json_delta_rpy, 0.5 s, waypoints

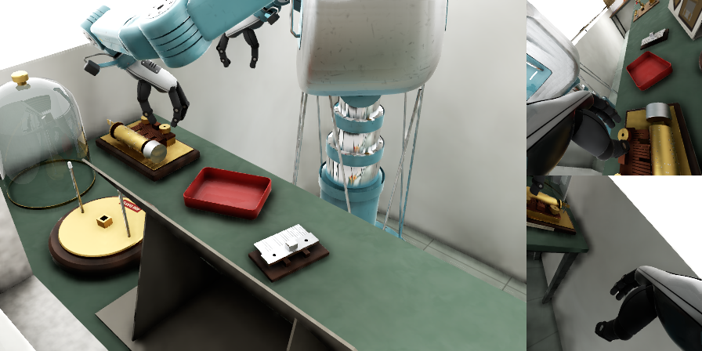R 323 -89 95, 0 0 -100, 100 0 0, 55, tips 15 12 124, 21 82 126, 4 82 125. L 410 229 86, 0 0 -100, 99 13 0, 33, tips 15 -23 124, 24 -71 126, 6 -71 125. Base. Camera -24 1139 617, 19 -80 -57, -98 -22 -1

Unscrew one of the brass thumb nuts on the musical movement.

{"right": {"grip": 0.58, "thumb": {"thumb_x": 0.1, "thumb_y": -0.7, "thumb_z": 0.2}, "index": {"index_x": 0.0, "index_y": 0.8, "index_z": 0.1}, "middle": {"middle_x": 0.0, "middle_y": 0.2, "middle_z": 0.0}}, "left": {"position": {"x": 0.8, "y": -1.1, "z": -16.7}, "grip": 0.16, "thumb": {"thumb_x": 0.1, "thumb_y": -6.5, "thumb_z": 0.0}, "index": {"index_x": 0.0, "index_y": 11.8, "index_z": 0.1}, "middle": {"middle_x": 0.0, "middle_y": 9.6, "middle_z": 0.0}}}
